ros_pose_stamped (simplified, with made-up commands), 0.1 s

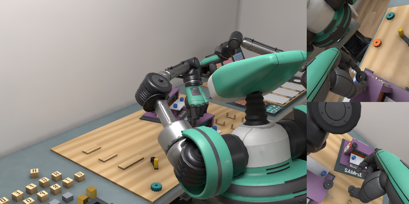R 581 -160 1051, 0 0 -100, 91 42 0, 20, tips 15 22 124, 15 71 125, 7 43 74, -10 40 66, -21 40 59. L 460 -16 952, 0 0 -100, 97 -25 0, 12, tips 17 -28 124, 15 -66 125, 6 -45 63, -10 -42 56, -22 -42 51. Base. Camera -663 769 1566, 82 -45 -37, -47 -88 2
right_pose: {position: {x: 0.5811, y: -0.1602, z: 1.0510}, orientation: {x: 0.540, y: 0.842, z: -0.001, w: 0.000}}
right_gripper: {position: 0.0197}
right_thumb: {thumb_x: 0.0155, thumb_y: 0.0223, thumb_z: 0.1242}
right_index: {index_x: 0.0151, index_y: 0.0708, index_z: 0.1250}
right_middle: {middle_x: 0.0066, middle_y: 0.0432, middle_z: 0.0741}
right_ring: {ring_x: -0.0098, ring_y: 0.0402, ring_z: 0.0657}
right_little: {little_x: -0.0212, little_y: 0.0395, little_z: 0.0592}
left_pose: {position: {x: 0.4605, y: -0.0157, z: 0.9519}, orientation: {x: 0.791, y: 0.612, z: -0.002, w: 0.001}}
left_gripper: {position: 0.0122}
left_thumb: {thumb_x: 0.0172, thumb_y: -0.0283, thumb_z: 0.1243}
left_index: {index_x: 0.0148, index_y: -0.0662, index_z: 0.1255}
left_middle: {middle_x: 0.0063, middle_y: -0.0447, middle_z: 0.0629}
left_ring: {ring_x: -0.0098, ring_y: -0.0425, ring_z: 0.0559}
left_little: {little_x: -0.0219, little_y: -0.0420, little_z: 0.0510}
base: {forward: 0.0000, left: 0.0000, turn_left: 0.000}

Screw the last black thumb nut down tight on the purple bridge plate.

right_pose: {position: {x: 0.5808, y: -0.1607, z: 1.0511}, orientation: {x: 0.540, y: 0.842, z: -0.001, w: 0.000}}
right_gripper: {position: 0.0196}
right_thumb: {thumb_x: 0.0156, thumb_y: 0.0221, thumb_z: 0.1242}
right_index: {index_x: 0.0150, index_y: 0.0705, index_z: 0.1249}
right_middle: {middle_x: 0.0065, middle_y: 0.0433, middle_z: 0.0743}
right_little: {little_x: -0.0210, little_y: 0.0395, little_z: 0.0593}
left_pose: {position: {x: 0.4604, y: -0.0163, z: 0.9520}, orientation: {x: 0.789, y: 0.614, z: -0.001, w: 0.004}}
left_gripper: {position: 0.0142}
left_thumb: {thumb_x: 0.0162, thumb_y: -0.0263, thumb_z: 0.1243}
left_index: {index_x: 0.0148, index_y: -0.0682, index_z: 0.1255}
left_middle: {middle_x: 0.0063, middle_y: -0.0445, middle_z: 0.0631}
left_ring: {ring_x: -0.0101, ring_y: -0.0421, ring_z: 0.0564}
left_little: {little_x: -0.0213, little_y: -0.0414, little_z: 0.0509}
